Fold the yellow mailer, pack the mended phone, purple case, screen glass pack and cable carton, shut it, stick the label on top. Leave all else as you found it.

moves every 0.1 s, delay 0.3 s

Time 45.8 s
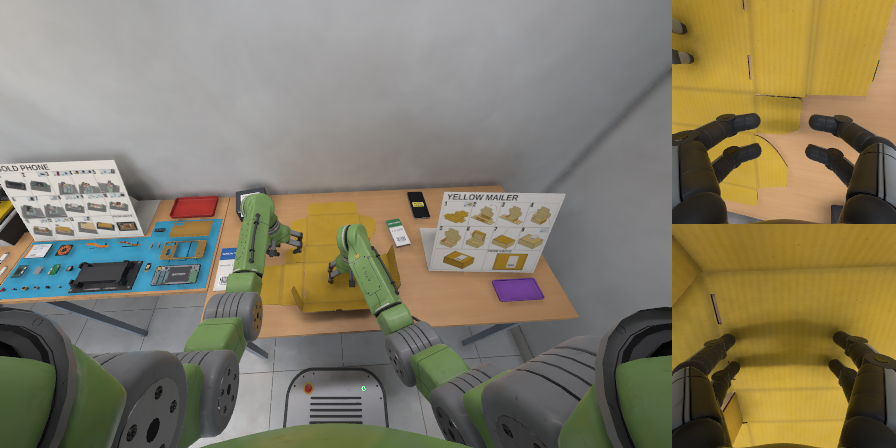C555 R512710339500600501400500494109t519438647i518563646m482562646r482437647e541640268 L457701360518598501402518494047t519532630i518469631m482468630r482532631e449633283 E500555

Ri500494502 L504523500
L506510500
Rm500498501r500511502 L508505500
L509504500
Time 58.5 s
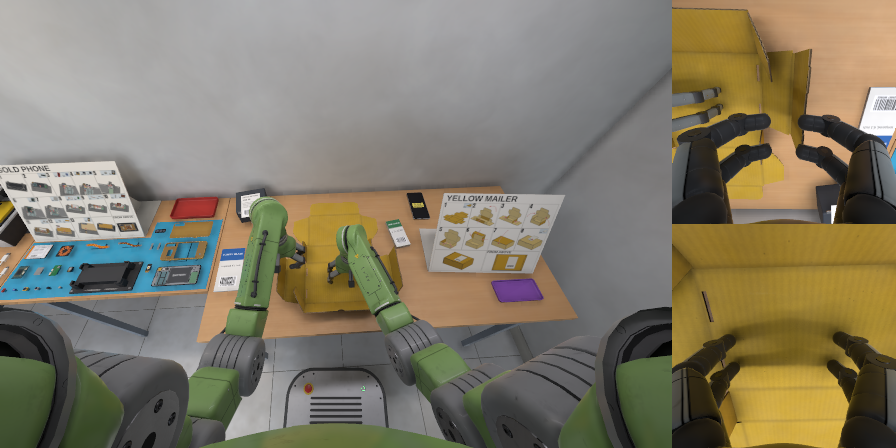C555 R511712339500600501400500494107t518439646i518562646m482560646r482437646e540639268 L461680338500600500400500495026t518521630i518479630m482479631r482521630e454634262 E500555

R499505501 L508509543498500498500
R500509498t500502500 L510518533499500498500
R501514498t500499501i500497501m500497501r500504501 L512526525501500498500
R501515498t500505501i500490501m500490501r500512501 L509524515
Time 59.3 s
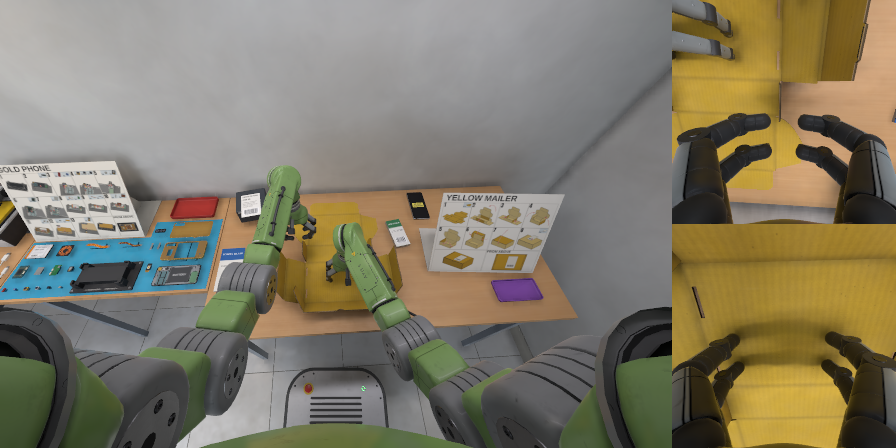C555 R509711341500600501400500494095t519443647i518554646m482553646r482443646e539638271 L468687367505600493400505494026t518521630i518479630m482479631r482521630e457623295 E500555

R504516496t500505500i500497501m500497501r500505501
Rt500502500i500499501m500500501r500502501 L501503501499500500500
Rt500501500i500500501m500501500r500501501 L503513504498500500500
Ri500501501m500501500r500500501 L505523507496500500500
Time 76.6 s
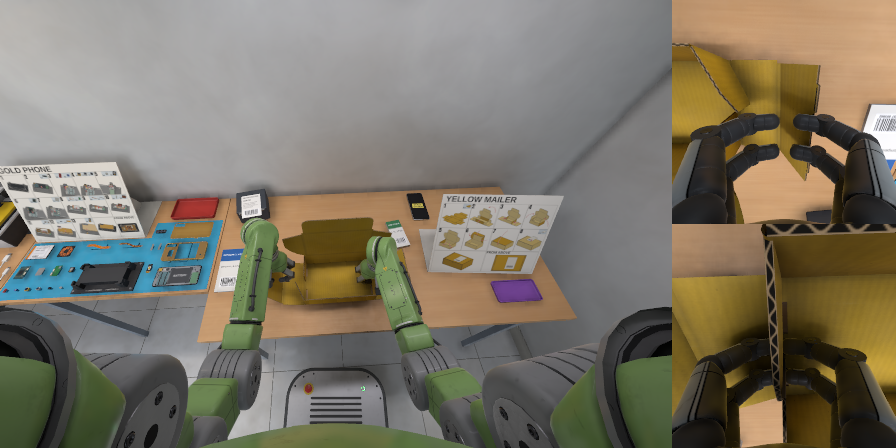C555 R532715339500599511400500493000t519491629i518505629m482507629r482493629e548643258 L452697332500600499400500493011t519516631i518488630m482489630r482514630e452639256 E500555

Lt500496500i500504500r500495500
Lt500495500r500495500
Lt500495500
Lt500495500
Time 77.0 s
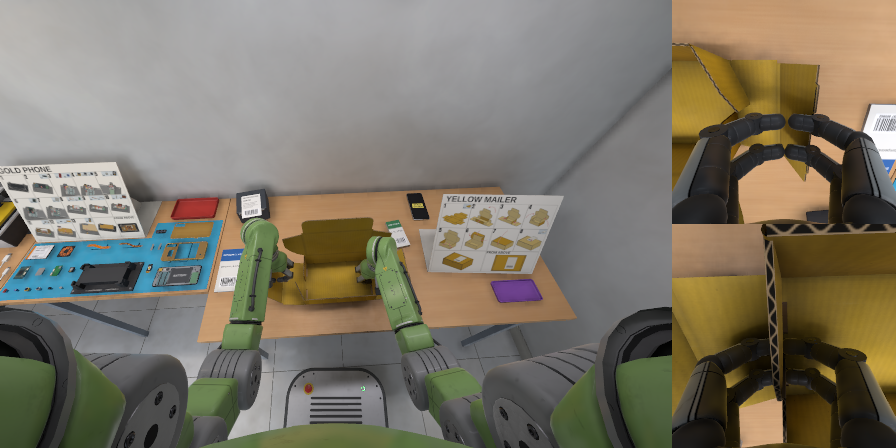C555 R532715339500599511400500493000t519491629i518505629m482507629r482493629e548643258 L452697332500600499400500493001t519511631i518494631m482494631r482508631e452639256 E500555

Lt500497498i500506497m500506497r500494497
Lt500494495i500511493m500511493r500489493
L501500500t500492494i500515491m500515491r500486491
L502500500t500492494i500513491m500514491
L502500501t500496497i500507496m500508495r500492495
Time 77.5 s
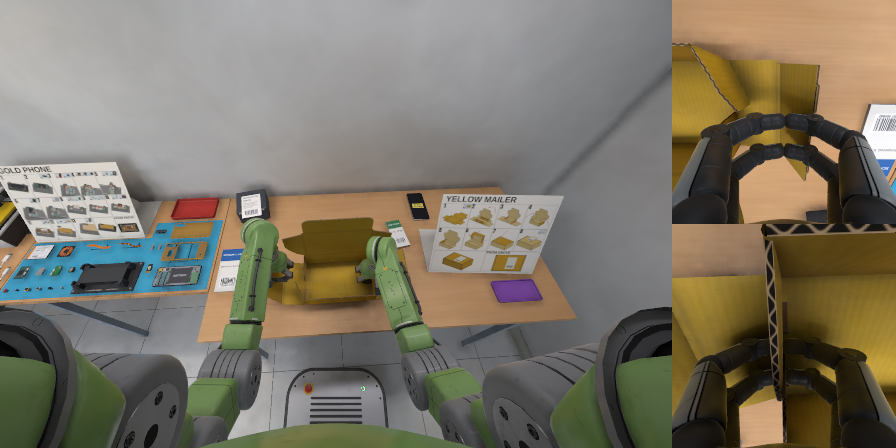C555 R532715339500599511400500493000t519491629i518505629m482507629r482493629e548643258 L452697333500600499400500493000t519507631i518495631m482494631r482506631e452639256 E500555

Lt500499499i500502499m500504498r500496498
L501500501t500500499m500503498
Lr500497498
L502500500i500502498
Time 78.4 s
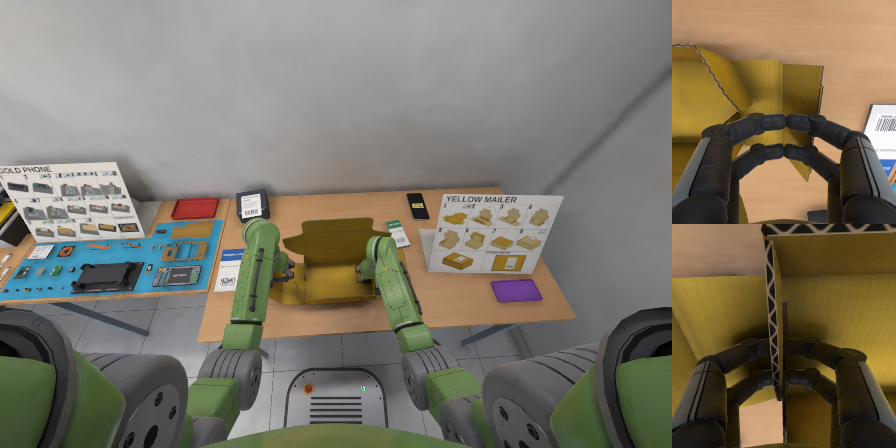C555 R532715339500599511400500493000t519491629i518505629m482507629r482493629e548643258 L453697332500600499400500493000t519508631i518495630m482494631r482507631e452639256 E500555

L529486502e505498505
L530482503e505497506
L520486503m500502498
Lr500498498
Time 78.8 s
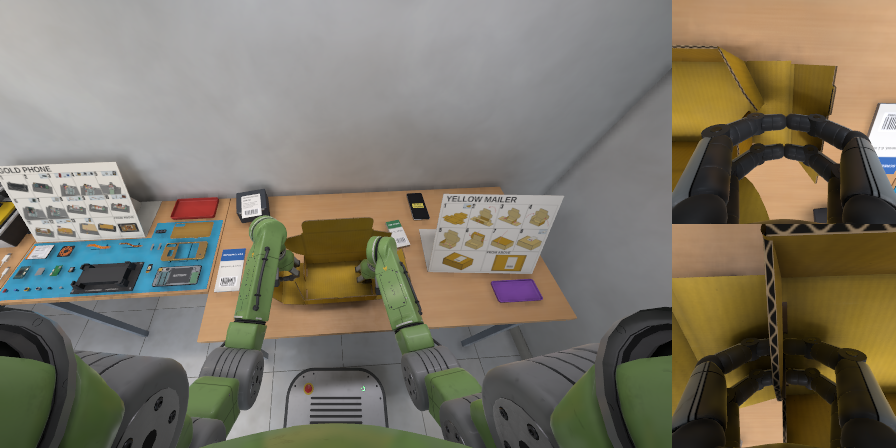C555 R532715339500599511400500493000t519491629i518505629m482507629r482493629e548643258 L459694333500600499400499493000t519508630i518495630m482494631r482507631e453638257 E500555

hold
hold
hold
hold
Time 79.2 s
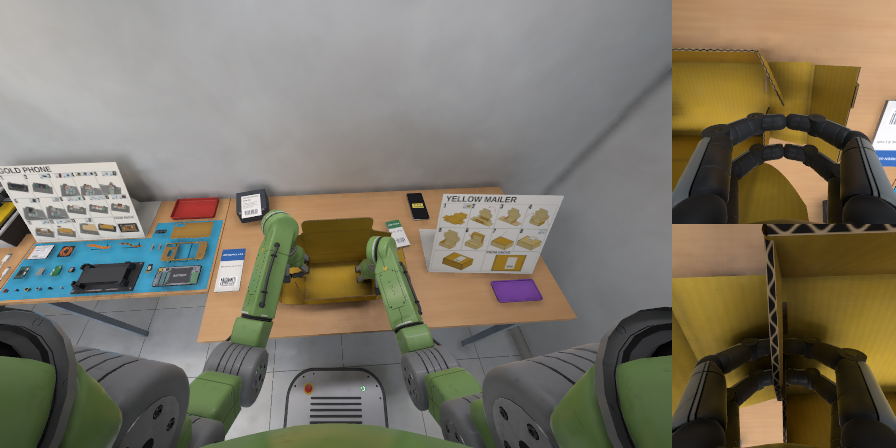C555 R532715339500599511400500493000t519491629i518505629m482508629r482493629e547643258 L466690333500600499400499493000t519508630i518495630m482494630r482507630e454637259 E500555

L500501501
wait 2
Lt500499499
hold
L503500500
L515496501
L529493502
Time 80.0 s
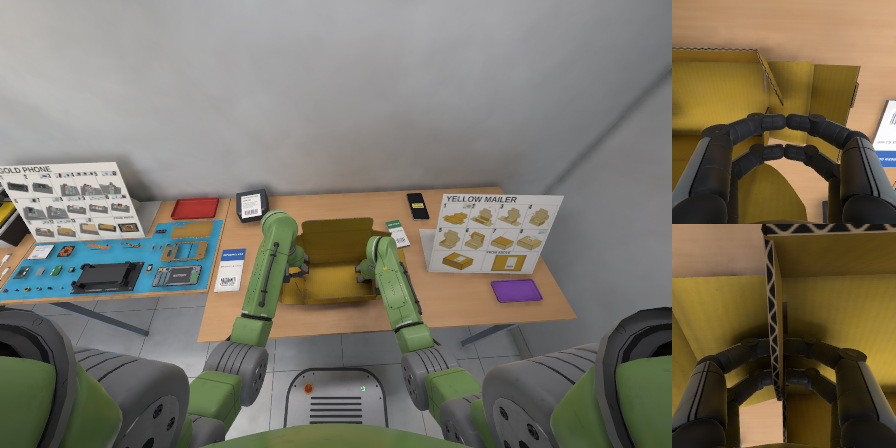C555 R532715339500599511400500493000t519491629i518505629m482507629r482493629e548643258 L466690334500600499400500493000t519508630i518495630m482494630r482507630e454637259 E500555

L538494503
L539499503
L531503503
L516503502
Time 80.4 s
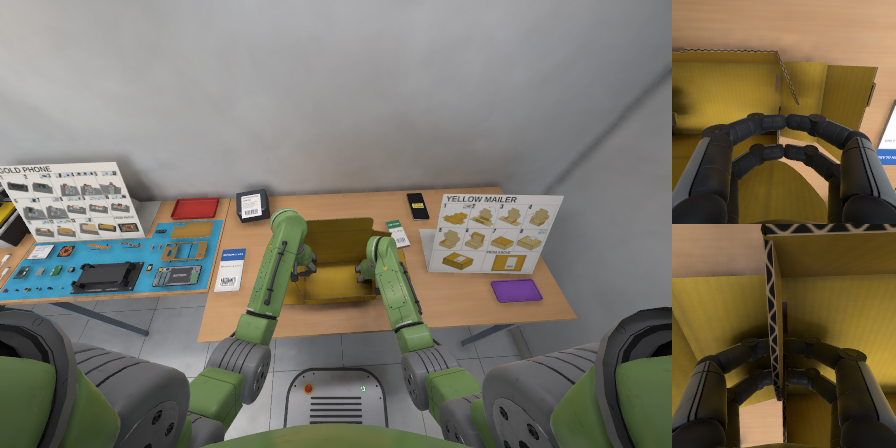C555 R532715339500599511400500493000t519491629i518505629m482507629r482493629e548643258 L474688334500600500400499493000t519508630i518495630m482494630r482507630e456637260 E500555

L487500500
L460498498
L447503497
L451509497m500501499r500498499
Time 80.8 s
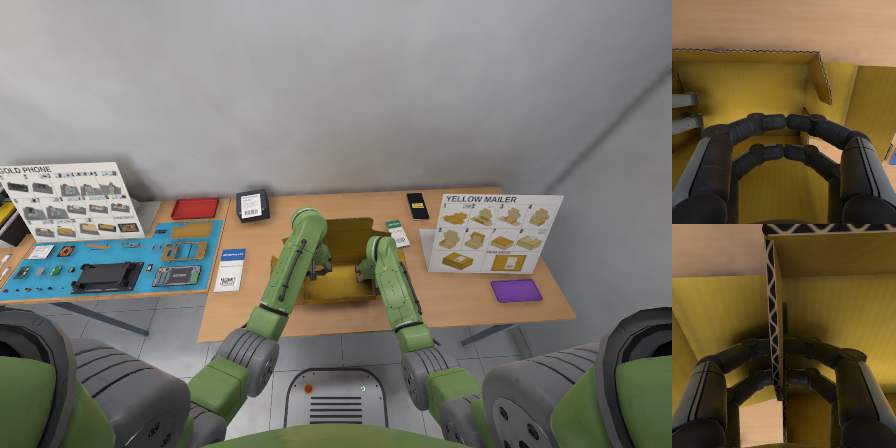C555 R532715339499599511400500493000t519491629i518505629m482508629r482493629e547643258 L483689335499600499400499493000t519508630i518495630m482494630r482507630e459635263 E500555

L470508498t500504500i500495500m500495500r500505500
L488504500t500514502i500484501m500484501r500516501
Lt500520501i500477501m500477501r500523501
L500501500i500480500r500519500
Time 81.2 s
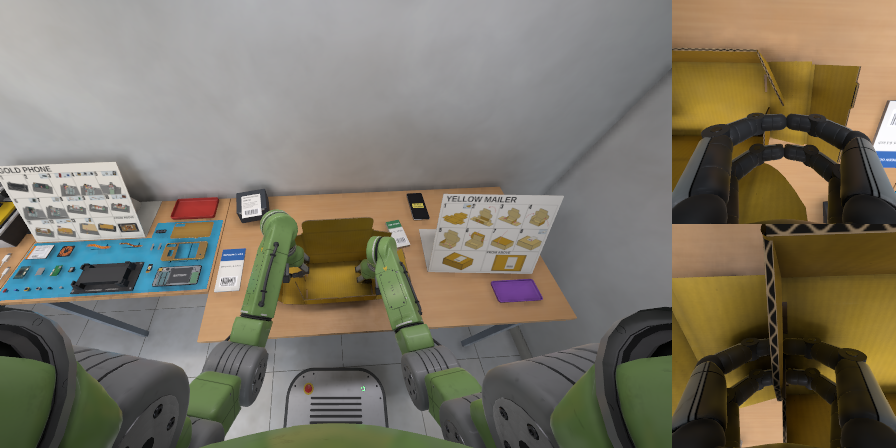C555 R532715340500599511400500493000t519491629i518505629m482507629r482493629e548643258 L464691333501600499400500493000t519508630i518495630m482494630r482507630e455637259 E500555

L499500500i500488500
Lr500503500
L499501501i500499500m500499499
L498498500t500504501i500496500m500497500r500503500
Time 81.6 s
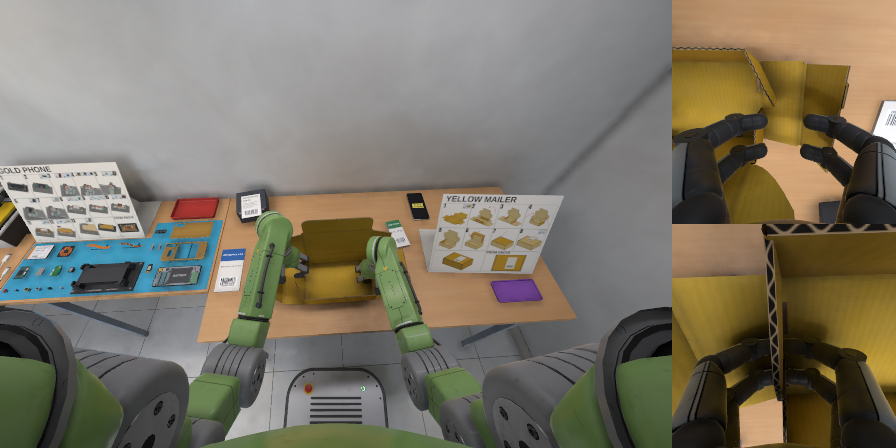C555 R532715339499599511400500493000t519491629i518505629m482508629r482493629e547643258 L463691333500600499400500493038t519528631i518474631m482473631r482528631e454637258 E500555

L488483500500500497500t500503499m500497500
L478469499500500494500i500497500
L470472498500500492500
L468485497500500493500m500500499r500499500
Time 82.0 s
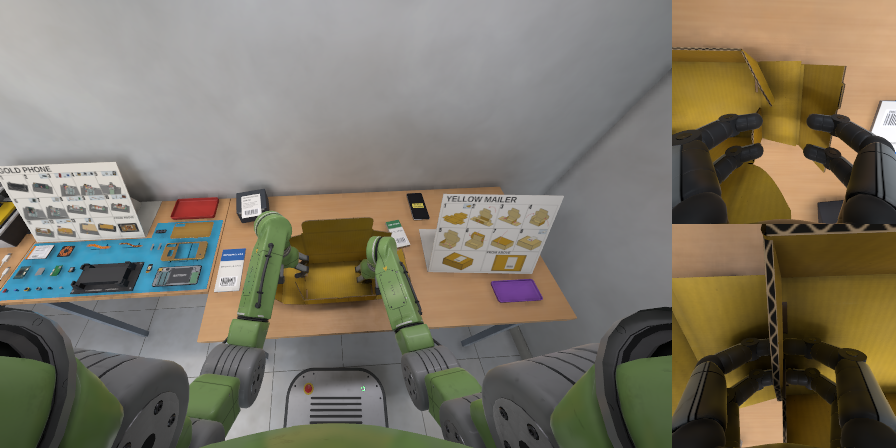C555 R532715339500599511400500493000t519491629i518505629m482508629r482493629e548643258 L462690333500600499400500493045t519531632i518470631m482469631r482531631e454637258 E500555

L467500496500500493500r500499500
L467510495500500493500m500501500
L467514495500500493500
L469514495500500494500
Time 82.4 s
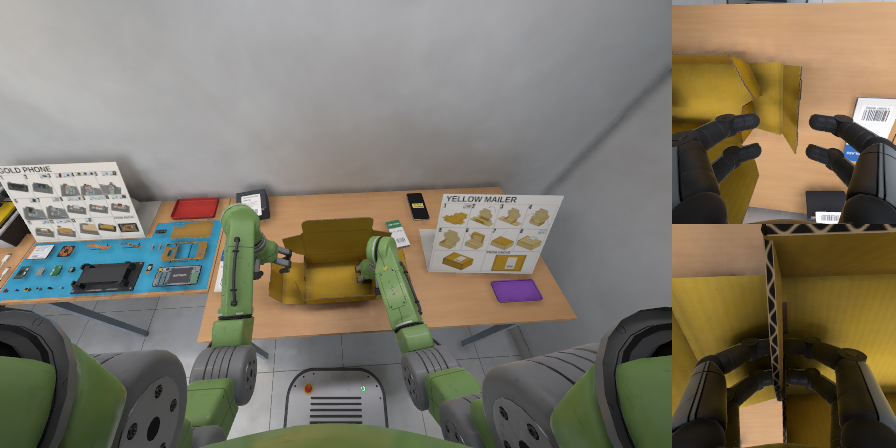C555 R532715340500599511400500493000t519491629i518505629m482507629r482493629e548643258 L450681332511599500401511493048t519532630i518468631m482468630r482532631e451634257 E500555

L480509497
hold
hold
hold
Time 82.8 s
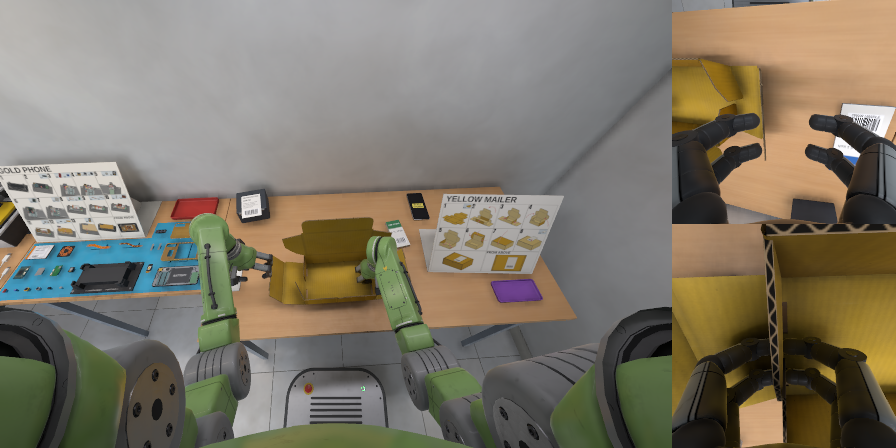C555 R532715339500599511400500493000t519491629i518505629m482507629r482493629e548643258 L437686330521598500402521494048t519532630i518468631m482469631r482532631e448636257 E500555

L501500500500499500500
Re500499502 L499502500e500505499
L488511498500500501500
L479522497500500502500
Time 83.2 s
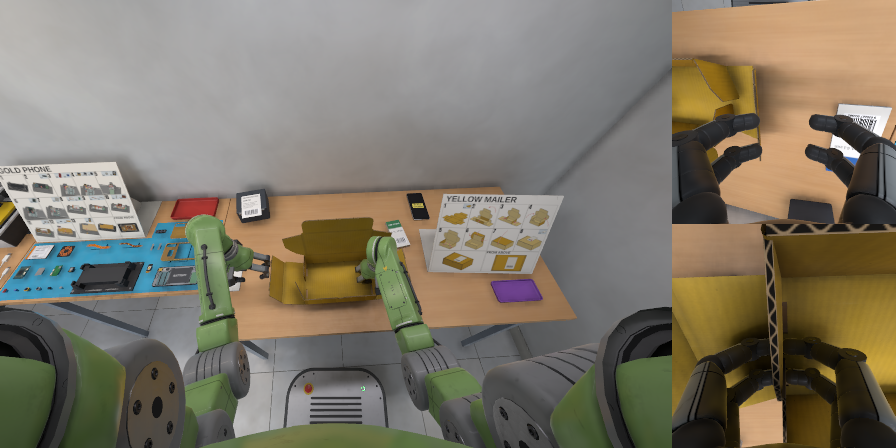C555 R532715339500599511400500493000t519491629i518505629m482507629r482493629e548643258 L436686330520598500402520494048t519532630i518468631m482469631r482532631e447636257 E500555

L483537497500499503500
L493547498500499504500
L500550498500500504500
L505543498500500504500
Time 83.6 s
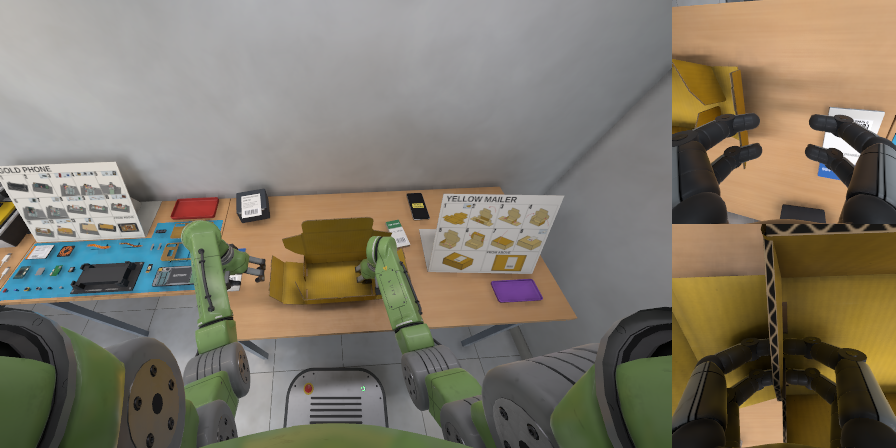C555 R532715339500599511400500493000t519491629i518505629m482507629r482493629e548642258 L431693328519598500402519493048t519532630i518468631m482469631r482532631e446638257 E500555

L512528500
L520514501501500502500
L523505502
L524502501
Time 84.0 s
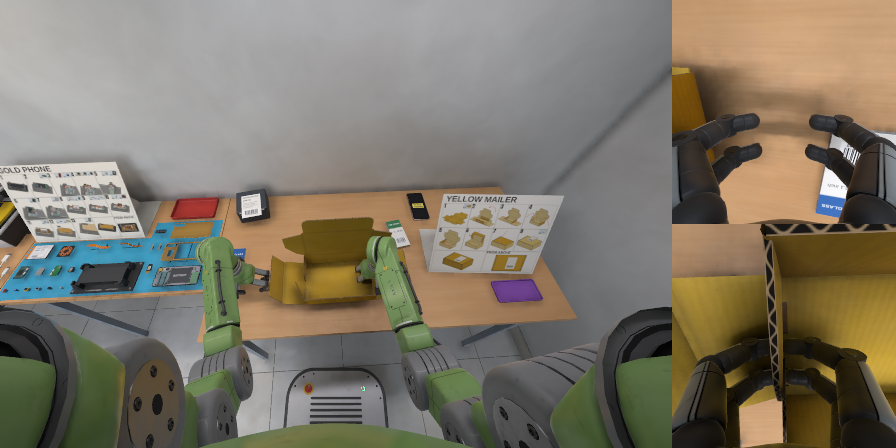C555 R532715339500599511400500493000t519491629i518505629m482507629r482493629e548642258 L431711327515599499401515492048t519532630i518468631m482469631r482532631e447642256 E500555

L524498502501500497500
L524495502500500494500
L523490502501500491500m500499500
L525486502501500489500
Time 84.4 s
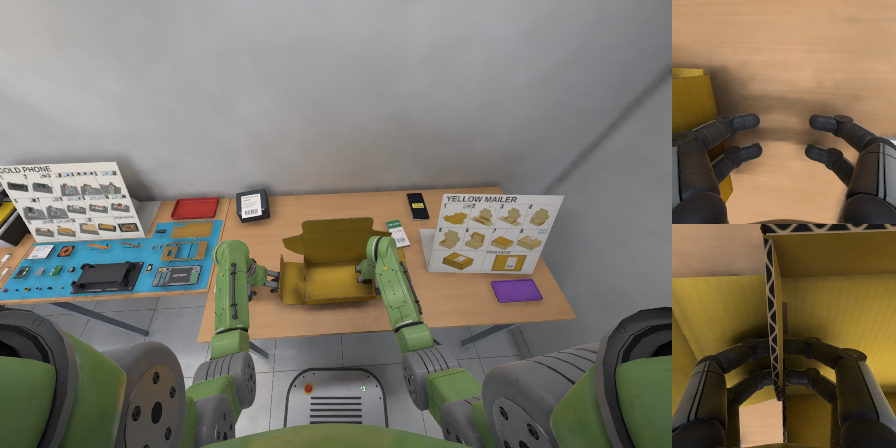C555 R532715339500599511400500493000t519491629i518505629m482507629r482493629e548642258 L440713328514599500401514493048t519532630i518468631m482469631r482532631e449643254 E500555

L530481502500500492500m500494501
L534479502499500496500i500495502
L536479503i500496502m500494502
L536481503i500497501
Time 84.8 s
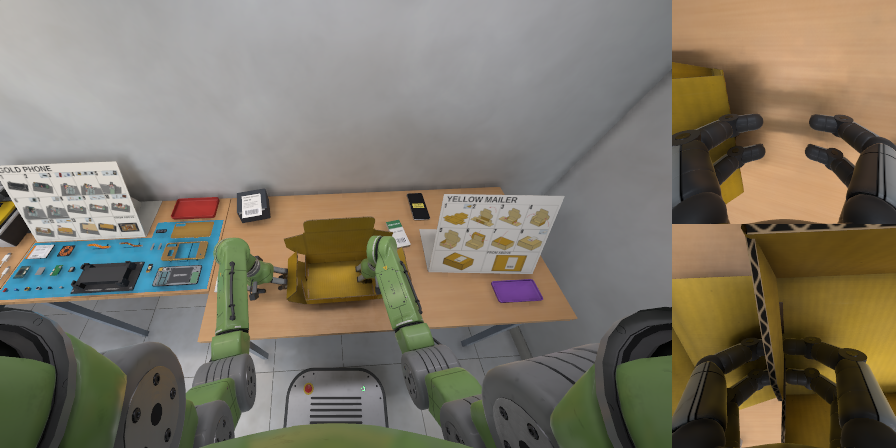C555 R533715340500599511400501494000t519491629i518505629m482507629r482492630e548642258 L449708329527596502404527493045t519532630i518471630m482472630r482532631e450642253 E500555

L536487502500500500500
L536496500i500500499
L534505500503500500500
Ri500490494m500488495 L532514498505500500500t500498501i500499502m500497502r500499500
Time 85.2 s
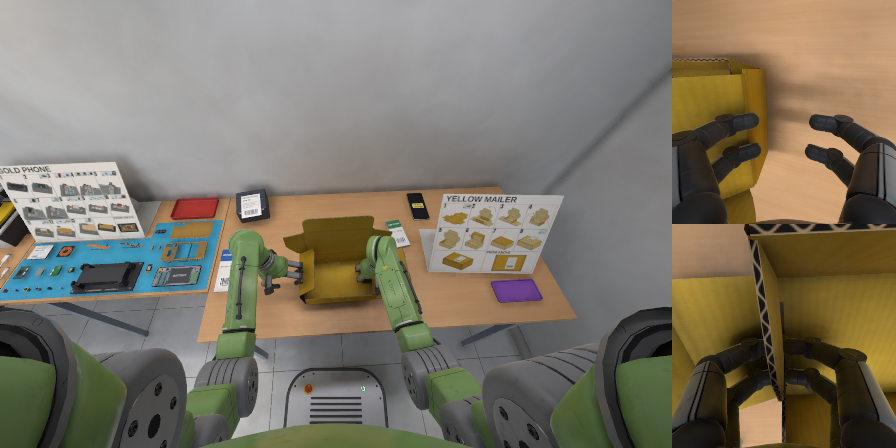C555 R532715340500599511400500493000t519491629i518505629m482507629r482492630e548642258 L463699330529596502404529493049t519532630i518467631m482467631r482532631e451641252 E500555

L524516496508500502500i500502501m500502501r500496499
L515511496511500504500t500495499i500507499m500510497r500492497
L506509496513499508500t500498499i500505500m500508498r500495498
L500510496514498512500t500496499i500505500m500506499r500495499
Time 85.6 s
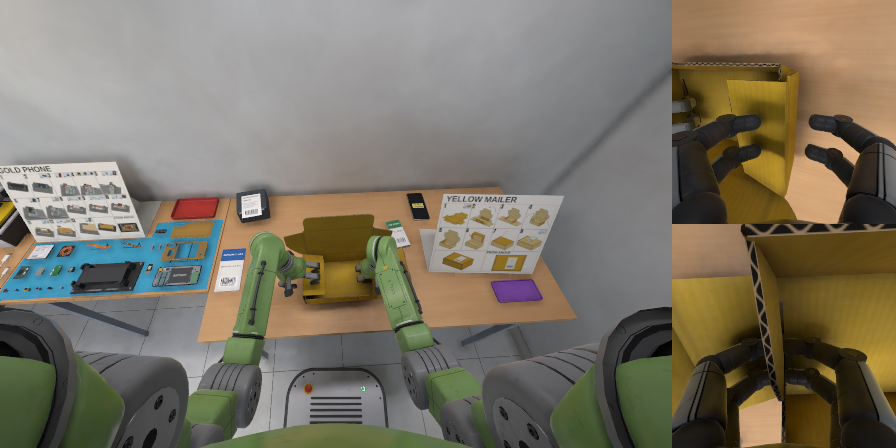C555 R532715340500599511400500494000t519491629i518505629m482507629r482492630e548642258 L476701330529596506405529494046t519531631i518470629m482467631r482531631e452641250 E500555

L497512495514497515500
R500507498 L496512496514496516500i500503501m500502500
L495511497513496514500
L494508499512497511500t500498499i500505500m500503500r500497500
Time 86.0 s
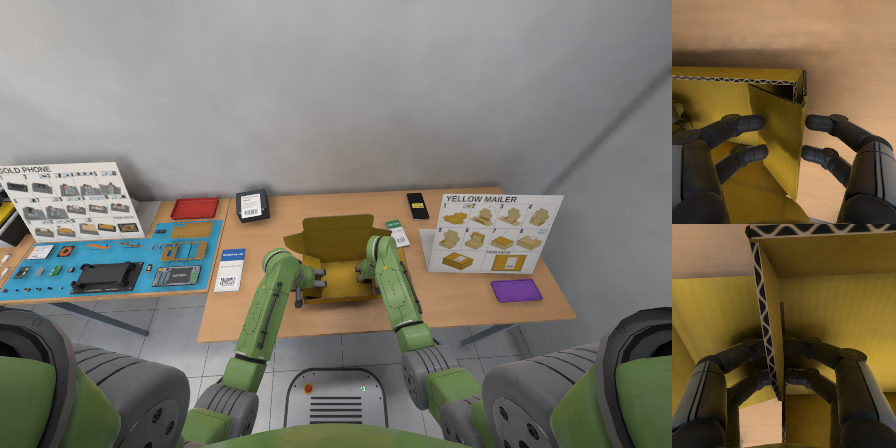C555 R532715340500599512400500493000t519491630i518505629m482507629r482492630e548642258 L478704329516596524402518496037t519527630i518474628m482476629r482526629e451642241 E500555

L492506500509498507500
L491505499
L491504499502500501500
L492503499
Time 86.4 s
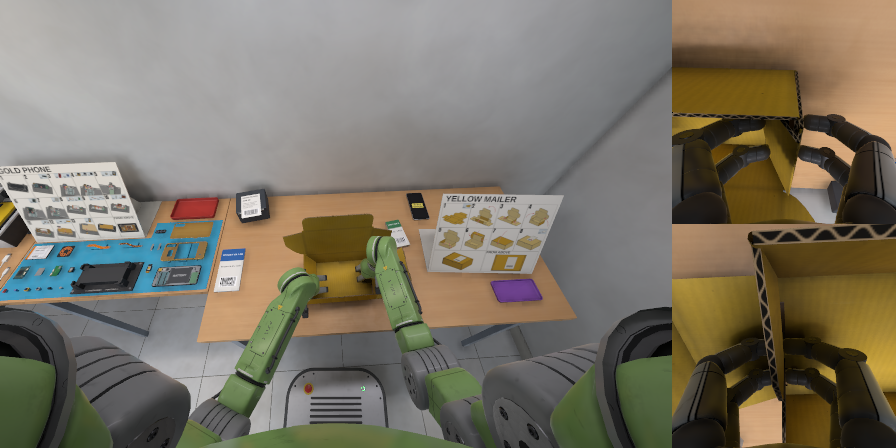C555 R532715340500599512400500493000t519491630i518505629m482507629r482492629e547642258 L476707329498591540400502493035t519525629i518474629m482479629r482522629e448643234 E500555

Rt499507495i500489493 Li500506499
Lt500499500i500507498m500501499r500499500
Li500508498m500502499r500498500
Lt500498500i500509498m500503499r500497500
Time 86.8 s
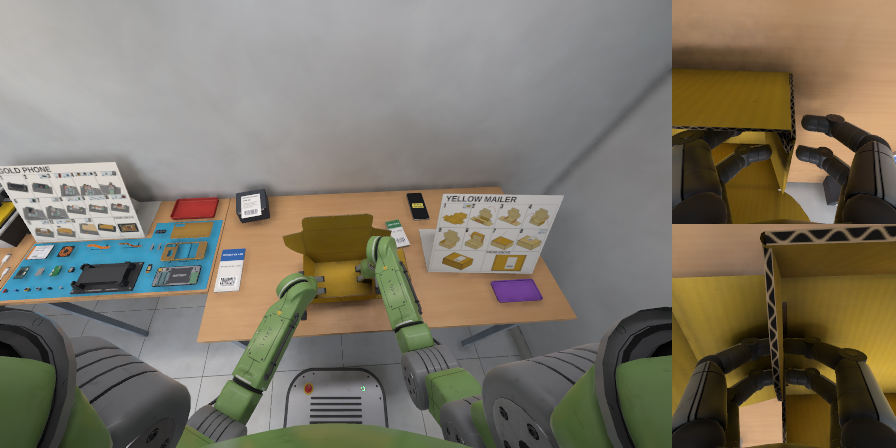C555 R532715340500599512400500493000t519491630i518505629m482507629r482492629e547642258 L475707329498590543400501492035t519524629i518473630m482480629r482521629e447643231 E500555

Li500510497m500504499r500497499
Lt500498499i500511496m500504498
Lt500495499i500514496m500508498r500494498
Lt500494499i500514495m500508497r500493498
Lt500494499i500514495m500509497r500493498
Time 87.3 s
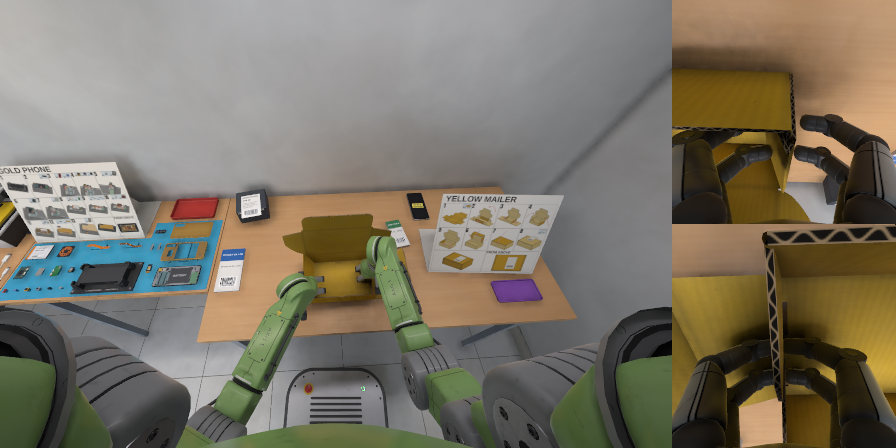C555 R532715340499599512400500493000t518491630i518505629m482507629r482492629e547642258 L474707329497590543400501492032t519522629i518474630m482481629r482518628e447643231 E500555

Lt500495499i500514495m500508497r500493498
Ri500489492m500488494r500512495 Lm500509497
Lt500497499i500514494m500509496r500492497
Lt500497498i500514493m500510495r500491496
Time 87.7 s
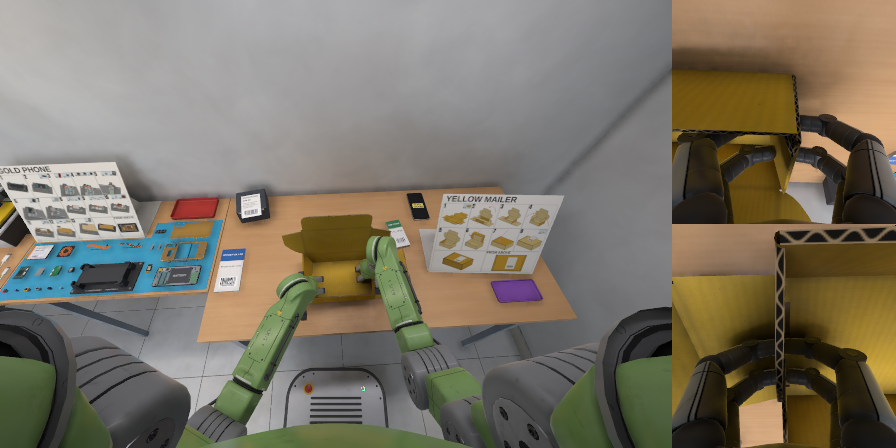C555 R532715340499599511400500493000t518492629i518505629m482507630r482493629e547642258 L475708329497590543400501492021t519517628i518480629m482485628r482515627e447643231 E500555

Lt500496498i500514492m500510494
Li500515492m500511494r500490495
L498501500t500496498i500516491m500512493r500489495
Lt499495497i500516490r500489494
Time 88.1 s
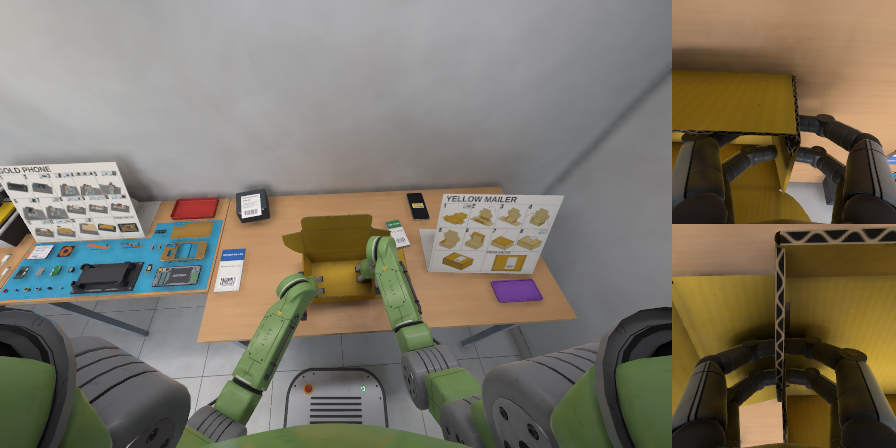C555 R532715340499599511400500493000t518492629i518505629m482507629r482493629e547642258 L474708329497590543400501492017t519515628i518482630m482486628r482514628e447643231 E500555

Li500516490m500513492r500488494
Lt500494497i500517490r500487493
Li500517489m500514491
Li500518489m500515491r500486493
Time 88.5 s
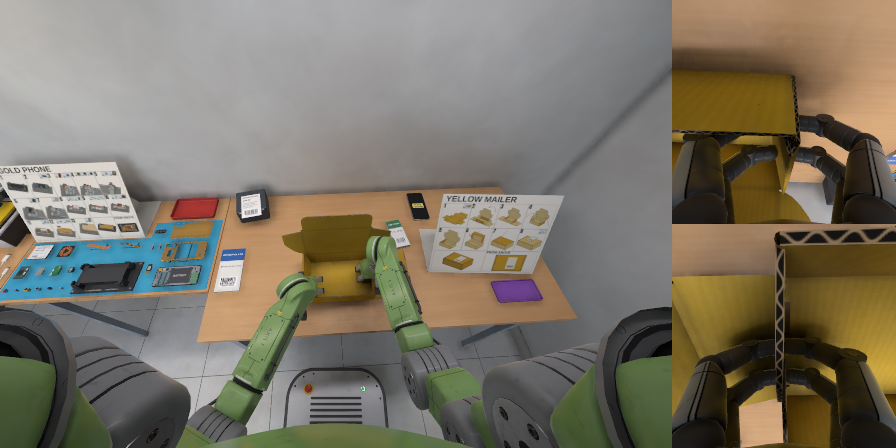C555 R532715340500599512400500493000t518492629i518505629m482507629r482493629e547642258 L475708329497590543400501492016t519515628i518483630m482486628r482514627e447643231 E500555

Lt500493496i500518488m500515490r500485492
Li500519488m500516490
Lt500492496i500519487m500516489r500484491
Li500520486m500517488r500483490
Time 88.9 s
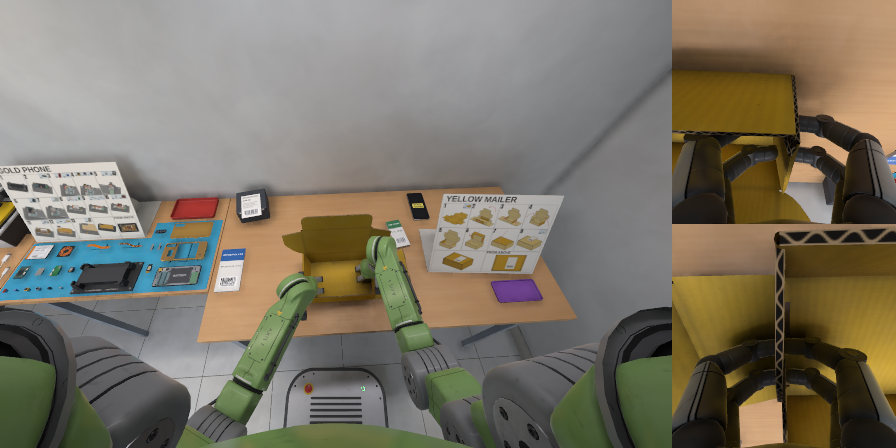C555 R532715340500599511400500493000t518492629i518505629m482507629r482493629e547642258 L475708329497590543400501492015t519514628i518483630m482487628r482514627e447643231 E500555

Ri499488492m499488494r499511496 Lt500492495i500520486m500518487
Lt500492495i500521486r500483490
Lt500491495i500521485m500519486r500482489
hold
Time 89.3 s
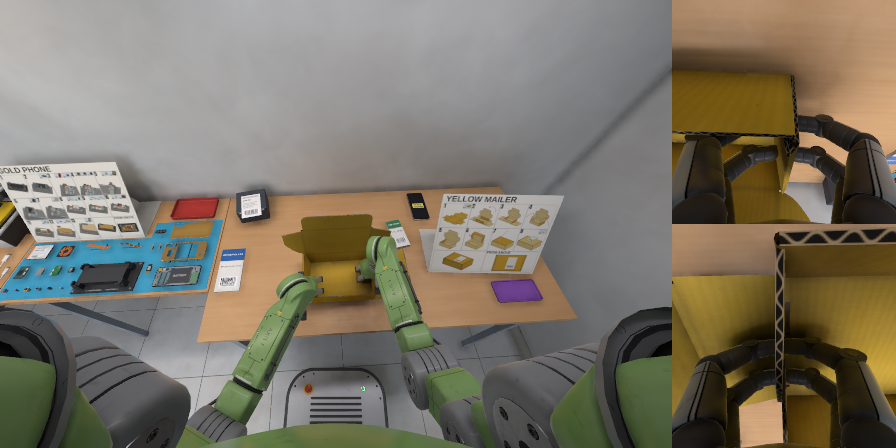C555 R532715340500599512400500493000t518492629i518505629m482507629r482493629e547642258 L474708329497590543400501492014t519514627i518484630m482487628r482513627e447643231 E500555

Lm500519486
hold
R500500500500500500500 Lr500482490
hold
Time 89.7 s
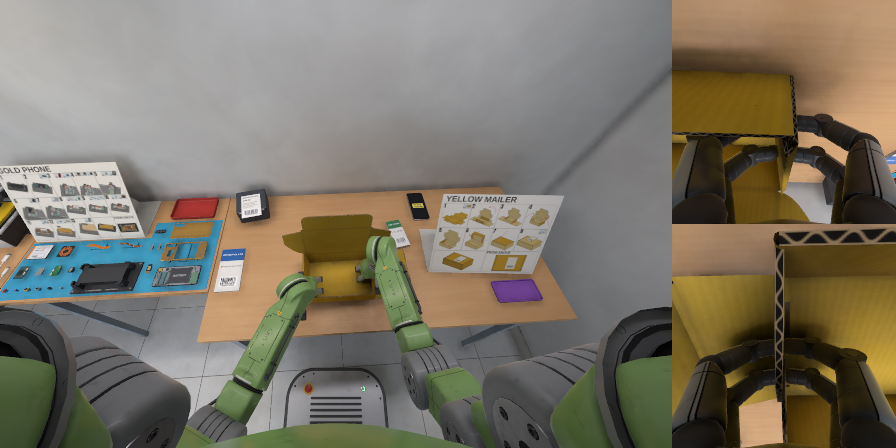C555 R532715340500599511400500493000t518492629i518505629m482507629r482493629e547642258 L474708329497590543400500492012t519513627i518485629m482487628r482513627e447643231 E500555

L500500499
Lt499492496
hold
R500499499500500500500t501507495i499488491m499488493r499511495
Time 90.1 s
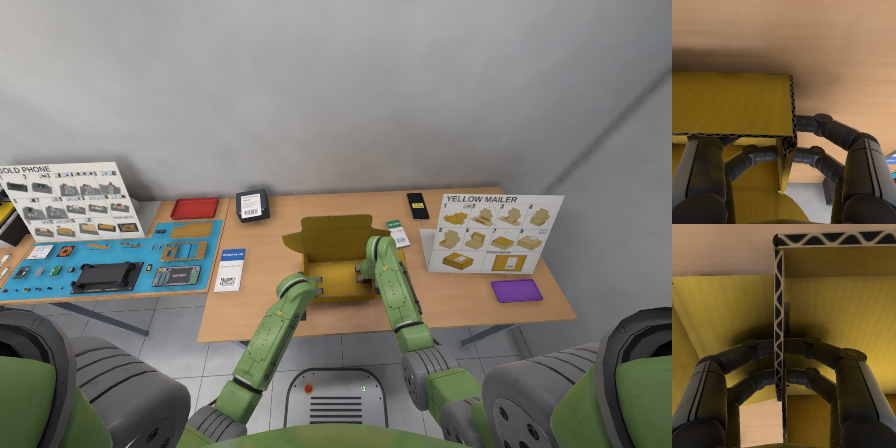C555 R532715339500599512400500493000t518491630i518505629m482507630r482493630e547642257 L474708328497590543400500492011t519513627i518486629m482488628r482512626e447643231 E500555

Ri499488491m499488493r499511495
Ri499488491m499488493r499511495
Ri499488491m499488493r499511495 Lr500483491
Rt500505496i499491493m499491495r499509496 Lm500519485
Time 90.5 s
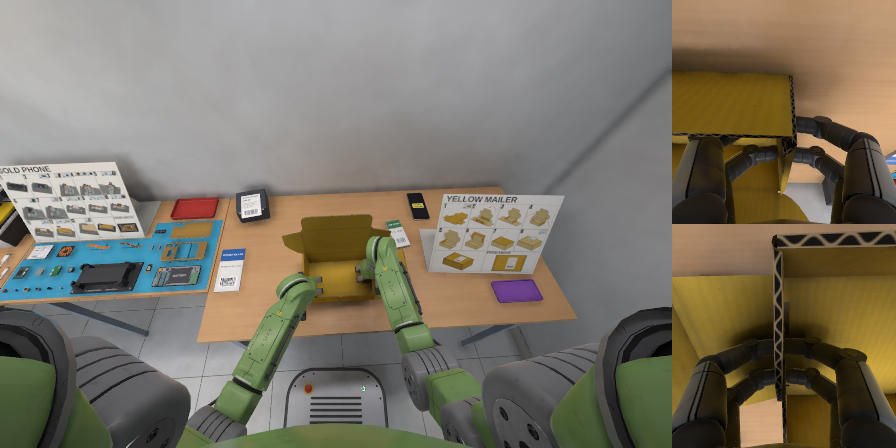C555 R532715339500599512400501493000t518491630i518505629m482507630r482493630e548642257 L474708328497590543400500492010t518512627i518486629m482488628r482512626e447643230 E500555

Rt500502499i500497498m500497499r500503499
Rt500499500i500501500m500501500r500499500
Rt500499500i500501500
Rt500498500i500501500m500502500r500498500
Rt500498499i500502499m500502500r500498500
Rt500494500i500507500m500507500r500493500
